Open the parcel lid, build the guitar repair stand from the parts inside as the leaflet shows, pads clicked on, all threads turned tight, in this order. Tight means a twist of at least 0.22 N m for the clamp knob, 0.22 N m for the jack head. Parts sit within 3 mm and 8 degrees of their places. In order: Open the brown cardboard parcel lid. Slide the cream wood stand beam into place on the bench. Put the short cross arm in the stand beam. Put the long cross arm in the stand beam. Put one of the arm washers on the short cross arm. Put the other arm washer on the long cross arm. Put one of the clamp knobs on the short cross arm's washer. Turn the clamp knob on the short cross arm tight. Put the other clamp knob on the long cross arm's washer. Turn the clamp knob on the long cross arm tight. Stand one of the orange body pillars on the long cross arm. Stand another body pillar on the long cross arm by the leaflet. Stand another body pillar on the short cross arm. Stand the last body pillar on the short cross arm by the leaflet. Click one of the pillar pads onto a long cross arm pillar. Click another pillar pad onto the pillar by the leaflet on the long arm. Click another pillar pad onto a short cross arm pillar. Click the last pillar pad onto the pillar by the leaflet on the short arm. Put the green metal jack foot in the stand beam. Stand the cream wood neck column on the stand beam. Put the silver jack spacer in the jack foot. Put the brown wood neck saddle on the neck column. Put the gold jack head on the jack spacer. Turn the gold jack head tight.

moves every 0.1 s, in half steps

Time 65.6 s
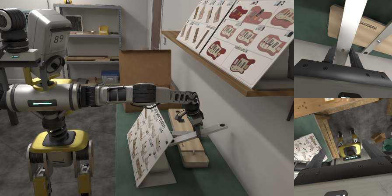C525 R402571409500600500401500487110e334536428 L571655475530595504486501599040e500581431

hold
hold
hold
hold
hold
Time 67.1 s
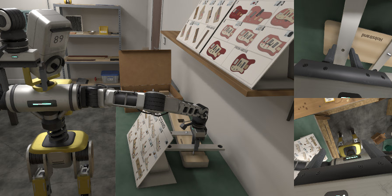C525 R402571409500600500401500487110e335536427 L570675474500600500496500600040e511594441

L500496500
hold
hold
L500502500
L501506502
L501508502500498500500
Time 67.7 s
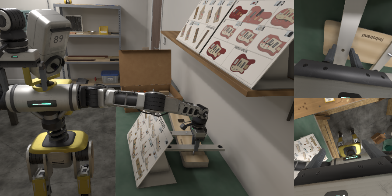C525 R402571409500600500401500487110e335536427 L570676474500600500496500600040e511595441

L500508500
L500508500
L498508501
L498508501
L499508498
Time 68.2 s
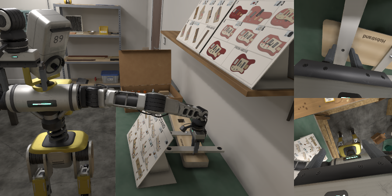C525 R402571409500600500401500487110e335536427 L570679474500600500495500600040e512596442

L500508500
L500508500
L500508500
L500508500
L500506500
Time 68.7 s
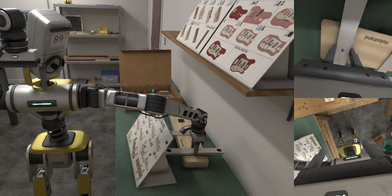C525 R402571409500600500401500487110e335536427 L570682474500600500495500600040e512598443

L500502500
L500500500
hold
L497500499
hold
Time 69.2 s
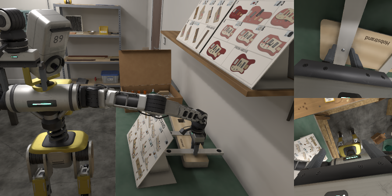C525 R402571409500600500401500487110e335536427 L570683474500600500495500600040e512598443

L499500498
L502500499
L502502499
hold
L500506500
L500512500
L500498500
hold
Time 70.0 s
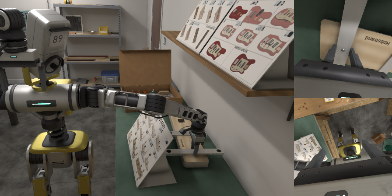C525 R401571409500600500401500487110e335536427 L570683474500600499495501600040e512598443

hold
L500498500
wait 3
L498500501
L496502502
hold
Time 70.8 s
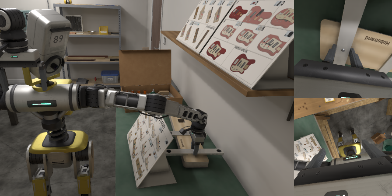C525 R402571409500600500401500487110e335536427 L570683474500600499495501600040e512598443

L497502499
L499502498
L501502497
L504504498
L504504500
hold
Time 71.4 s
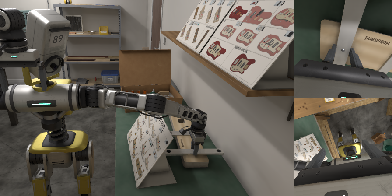C525 R401571409500600500401500487110e335536427 L570683474500600499495501600040e512598443

L502502499
hold
hold
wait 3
L502492499
L502482499
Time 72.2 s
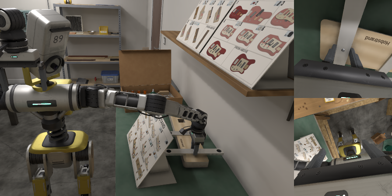C525 R402571409500600500401500487110e335536427 L570683474500600500495500600040e512598443

L502482499
L502488499
hold
hold
hold
L502492499
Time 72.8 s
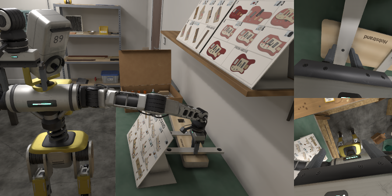C525 R402571409500600500401500487110e335536427 L570681474500600500495500600040e512597443

L502486499
L501484497
L501484497
L502484499
L502486499
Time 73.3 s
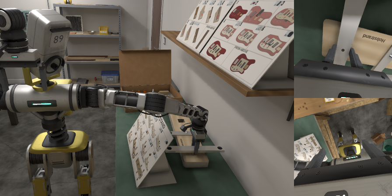C525 R402571409500600500401500487110e335536427 L570678474500600500495500600040e512596442

L500494500
L498502501
L498508501
L498510501
L500510500
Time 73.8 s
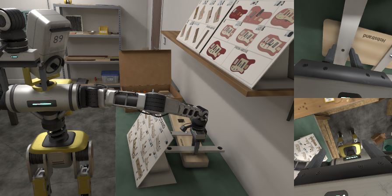C525 R401571409500600500401500487110e335536427 L570678474500600500495500600040e512596442

L500498500
hold
hold
hold
hold
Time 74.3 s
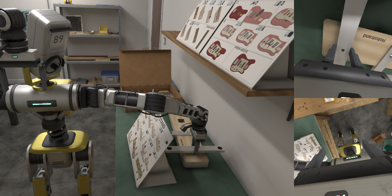C525 R402571409500600500401500487110e335536427 L570678474500600500495500600040e512596442

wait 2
L496500502
L494502501
hold
L499498498
L501496497
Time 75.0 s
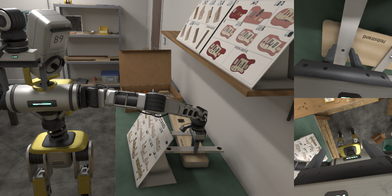C525 R402571409500600500401500487110e335536427 L570679474500600500495500600040e511596442

hold
L501498497
L504498498
L503498501
hold
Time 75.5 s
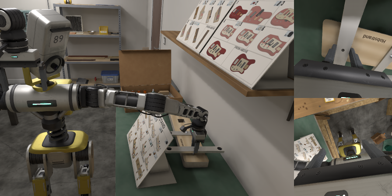C525 R402571409500600500401500487110e335536427 L570679474500600500495500600040e512596442

L499496503
hold
L496498502
L496498500
L496498497
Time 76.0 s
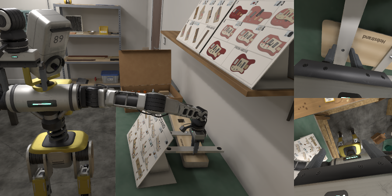C525 R402571409500600500401500487110e335536427 L570679474500600500495500600040e512596442

L497496495
L499496494
L502496495
L504498495
L505498497
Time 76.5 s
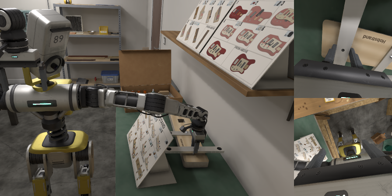C525 R402571409500600500401500487110e335536427 L570679474500600500495500600040e512596442

L504498500
L504498503
L500498504
L497498504
L497496504
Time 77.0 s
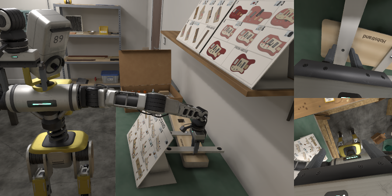C525 R402571409500600500401500487110e335536427 L570680474500600500495500600040e512596442

hold
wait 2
L499498503
L499500503
L499502503503500501500
L499506503
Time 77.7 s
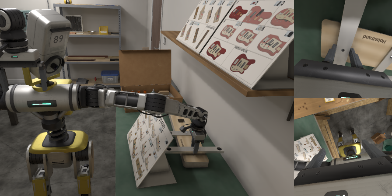C525 R402571409500600500401500487110e335536427 L570680474500600500495500600040e512596442

L499508503
L499508503
L499508503
L499510503
L499510503
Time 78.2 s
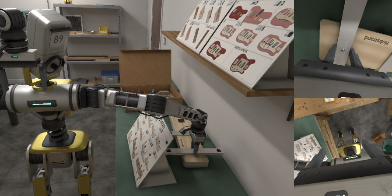C525 R402571409500600500401500487110e335536427 L570683474500600500495500600040e512598443

L499508503
L499512503
L501498502
hold
hold
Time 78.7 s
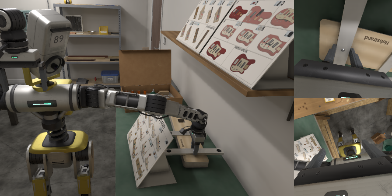C525 R402571409500600500401500487110e335536427 L570683474500600500495500600040e512598443

hold
hold
L498498501
hold
L497500504
L499502503
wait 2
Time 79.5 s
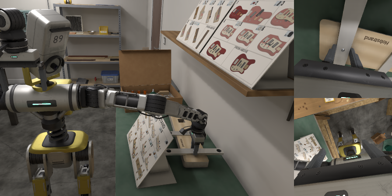C525 R401571409500600500401500487110e335536427 L570683474500600501495499600040e512598443

L499504503
hold
L498504501
hold
L497502504
L498504505
hold
L500504504
L502502504
L502504504
hold
L503504501
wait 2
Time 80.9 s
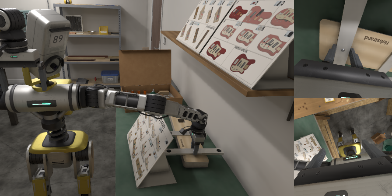C525 R401571409500600500401500487110e335536427 L570683474500600501495499600040e512598443

L500504500
L499504498
L497502499
L496504500
hold
L495504503
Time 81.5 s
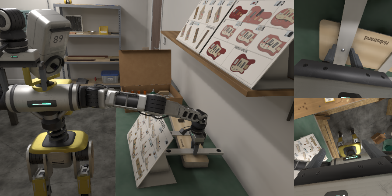C525 R402571409500600500401500487110e335536427 L570683474500600501495499600040e512598443

hold
L497502504
L498502505
L498504508
L499504507500500500500
L502504508
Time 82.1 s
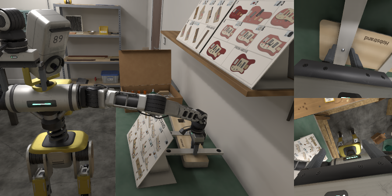C525 R401571409500600500401500487110e335536427 L570683474500600500495500600040e512598443

L503504510
L506504511
L507504510
L507502510
L507504508
L506504506
L504504503
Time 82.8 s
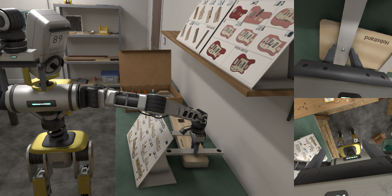C525 R401571409500600500401500487110e335536427 L570683474500600500495500600040e513598444

L501502502
L500504500
L497504499
L496502497
hold
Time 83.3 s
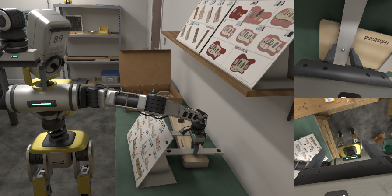C525 R402571409500600500401500487110e335536427 L570683474500600501495499600040e512598443

L498504496
L501504497
L500502496
L499502494
L499504494
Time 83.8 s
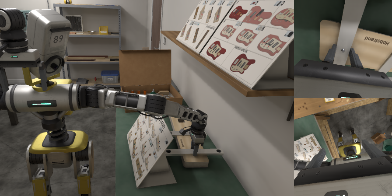C525 R402571409500600500401500487110e335536427 L570684474500600501495499600040e512598442

L500500496
L501498497
L501500497
L501502497502500499500
L502504499
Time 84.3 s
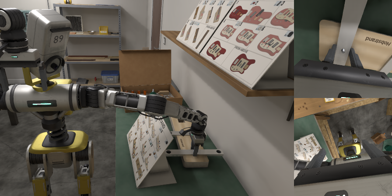C525 R402571409500600500401500487110e335536427 L570685474500600501495499600040e512599442

L500504500
L500506500502500499500
hold
L500508500
hold
L500506500500500500500
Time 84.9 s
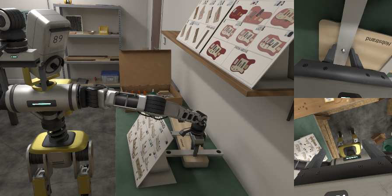C525 R401571409500600500401500487110e335536427 L570685474501600502495498600040e512599443

hold
L501506502500500500500
L500498500
hold
hold
